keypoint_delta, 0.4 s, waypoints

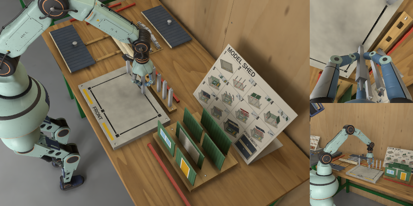R -48 1135 945, 0 100 0, 86 0 50, 12, tips 0 -13 145, 12 7 146, -12 7 146. Base. Camera 1218, 0 81 59, 100 0 0

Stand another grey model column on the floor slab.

R500504500511499506490499494t500508496i486494493m513493493
